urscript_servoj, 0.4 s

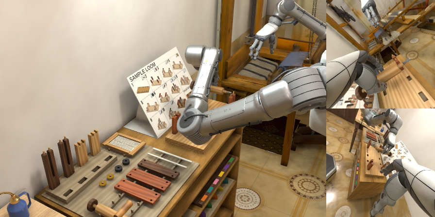R joints 48 51 -19 96 95 -93 -39, 648 -270 1002, 0 0 -100, 13 99 0, 104, tips 9 -10 133, 26 112 135, 6 113 135, -10 43 72. L joints 45 31 -31 106 65 -80 -9, 646 69 928, 1 -5 -100, -39 92 -5, 26, tips 15 -29 134, 26 -71 135, 7 -72 135, -11 -47 60. Torso joints 708. Base. Camera -424 1069 1678, 71 -49 -51, -58 -82 -2
servoj([0.8394, 0.8847, -0.3382, 1.6788, 1.6499, -1.6201, -0.6775]) # right
rq_move(0) # right
set_thumb([0.009, -0.010, 0.133]) # right
set_index([0.026, 0.112, 0.135]) # right
set_middle([0.006, 0.113, 0.135]) # right
set_ring([-0.010, 0.043, 0.072]) # right
servoj([0.7845, 0.5466, -0.5417, 1.8472, 1.1299, -1.4009, -0.1622]) # left
rq_move(191) # left
set_thumb([0.015, -0.029, 0.134]) # left
set_index([0.026, -0.071, 0.135]) # left
set_middle([0.007, -0.072, 0.135]) # left
set_ring([-0.011, -0.047, 0.060]) # left
set_torso([0.708])
set_base([0.000, 0.000, 0.0000])

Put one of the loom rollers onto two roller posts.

servoj([0.8390, 0.8849, -0.3375, 1.6809, 1.6505, -1.6197, -0.6758]) # right
set_middle([0.007, 0.113, 0.135]) # right
set_ring([-0.010, 0.043, 0.071]) # right
servoj([0.8930, 0.3887, -0.6385, 1.6461, 1.0375, -1.3248, -0.1577]) # left
rq_move(227) # left
set_thumb([0.015, -0.047, 0.129]) # left
set_index([0.025, -0.062, 0.133]) # left
set_middle([0.007, -0.063, 0.132]) # left
